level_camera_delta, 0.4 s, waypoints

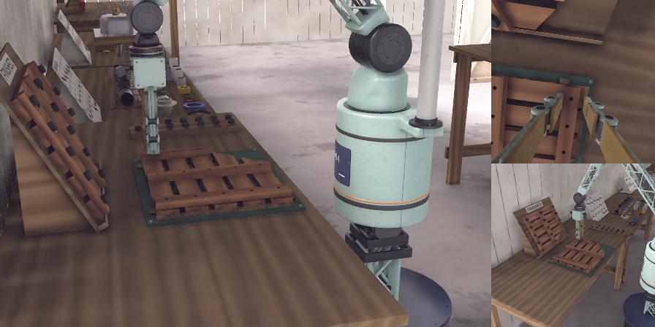R -263 542 1741, 0 100 0, -23 0 97, 46. Base. Camera 613, 0 33 94, 100 1 0

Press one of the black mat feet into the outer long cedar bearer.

R492489568500500500487 B500500500
